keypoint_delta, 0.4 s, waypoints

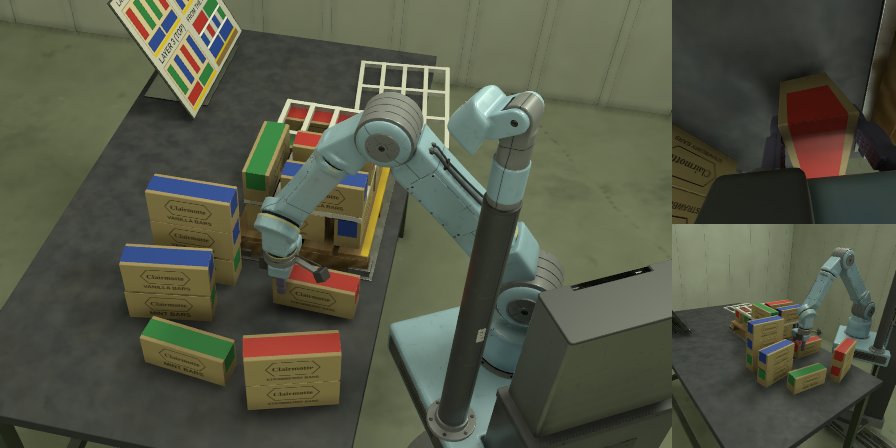R -77 1287 1094, 0 100 0, 25 0 97, 57. Base. Camera 2072, 2 71 70, 100 -3 0

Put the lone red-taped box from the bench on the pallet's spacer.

R499417500504499509499499491 B500500500
